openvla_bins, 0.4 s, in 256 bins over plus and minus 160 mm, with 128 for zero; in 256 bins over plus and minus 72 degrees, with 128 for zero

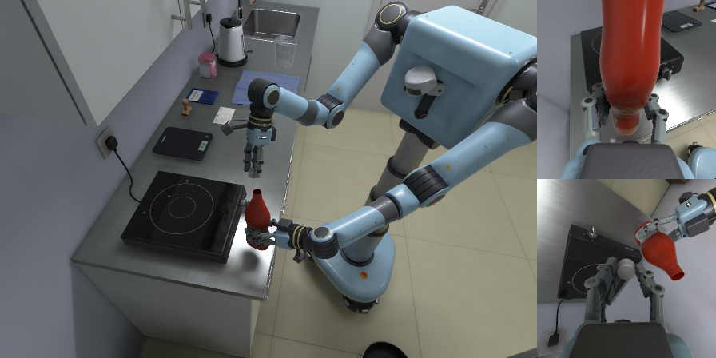R -44 -22 898, -14 87 48, 37 49 -78, 29. L -44 149 927, -82 -7 56, 50 -55 67, 46. Camera 916, 5 -65 -76

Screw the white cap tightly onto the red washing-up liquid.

144 129 77 126 119 119 0 128 128 128 128 128 128 89
